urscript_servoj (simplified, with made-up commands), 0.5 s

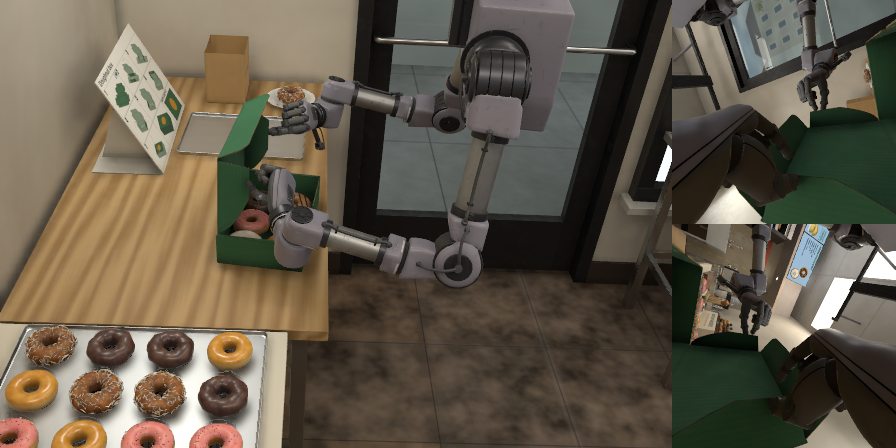R joints 0 17 102 119 -59 -148, 506 -113 1055, 84 53 -5, -43 73 53, 8, tips 15 30 124, 22 63 125, 5 43 69, -11 40 62, -27 38 56. L joints -1 17 102 120 -58 -148, 505 115 1056, 85 -52 -5, 42 74 -53, 7, tips 15 -30 123, 22 -62 124, 5 -43 68, -11 -40 60, -27 -38 55. Torso joints 559. Base. Camera 219 1504 1922, 6 -82 -57, -99 -11 5
right: servoj([0.0022, 0.2932, 1.7723, 2.0779, -1.0358, -2.5831])
right: rq_move(233)
right: set_thumb([0.015, 0.030, 0.124])
right: set_index([0.022, 0.063, 0.125])
right: set_middle([0.005, 0.043, 0.069])
right: set_ring([-0.011, 0.040, 0.062])
right: set_little([-0.027, 0.038, 0.056])
left: servoj([-0.0089, 0.3009, 1.7845, 2.0862, -1.0205, -2.5902])
left: rq_move(236)
left: set_thumb([0.015, -0.030, 0.123])
left: set_index([0.022, -0.062, 0.124])
left: set_middle([0.005, -0.043, 0.068])
left: set_ring([-0.011, -0.040, 0.060])
left: set_little([-0.027, -0.038, 0.055])
set_torso([0.559])
set_base([0.000, 0.000, 0.0000])

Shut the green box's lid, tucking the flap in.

right: servoj([-0.0883, 0.4247, 1.8266, 2.2371, -1.0458, -2.6389])
right: rq_move(191)
right: set_thumb([0.015, 0.020, 0.125])
right: set_index([0.023, 0.072, 0.126])
right: set_middle([0.005, 0.043, 0.074])
right: set_ring([-0.011, 0.040, 0.066])
right: set_little([-0.027, 0.038, 0.059])
left: servoj([-0.0999, 0.4360, 1.8386, 2.2476, -1.0351, -2.6489])
left: rq_move(189)
left: set_thumb([0.015, -0.019, 0.124])
left: set_index([0.022, -0.073, 0.126])
left: set_middle([0.005, -0.043, 0.074])
left: set_ring([-0.011, -0.040, 0.065])
left: set_little([-0.027, -0.038, 0.059])
set_base([0.000, 0.000, 0.0002])
